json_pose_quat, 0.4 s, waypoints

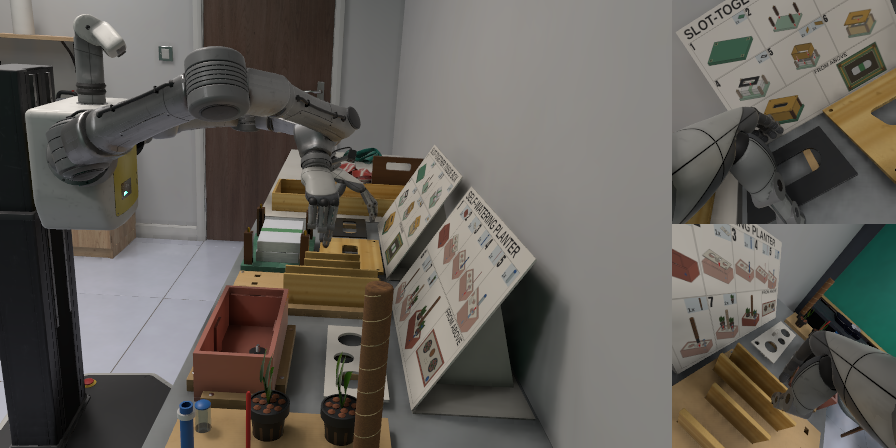R 595 -291 146, -1 -6 -100, 8 -100 6, 8, tips 16 32 134, 17 66 135, 7 47 80, -11 43 71. L 710 180 49, -1 -14 -99, -99 11 0, 104, tips 8 15 131, 25 -117 132, 7 -117 133, -11 -118 129. Base. Camera 492 -1413 539, 11 95 -30, 99 -9 5
{"right": {"position": [0.595, -0.291, 0.146], "rotation": [0.028, 0.999, 0.039, -0.005], "gripper": 0.008, "thumb": [0.016, 0.032, 0.134], "index": [0.017, 0.066, 0.135], "middle": [0.007, 0.047, 0.080], "ring": [-0.011, 0.043, 0.071]}, "left": {"position": [0.710, 0.180, 0.049], "rotation": [0.052, 0.665, -0.744, 0.047], "gripper": 0.104, "thumb": [0.008, 0.015, 0.131], "index": [0.025, -0.117, 0.132], "middle": [0.007, -0.117, 0.133], "ring": [-0.011, -0.118, 0.129]}, "base": [0.000, 0.000, 0.000]}

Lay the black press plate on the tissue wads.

{"right": {"position": [0.604, -0.341, 0.116], "rotation": [0.033, 0.998, -0.050, -0.002], "gripper": 0.007, "thumb": [0.016, 0.034, 0.134], "index": [0.016, 0.067, 0.136], "middle": [0.006, 0.047, 0.080]}, "left": {"thumb": [0.008, 0.015, 0.130], "index": [0.025, -0.116, 0.132], "ring": [-0.011, -0.118, 0.128]}}
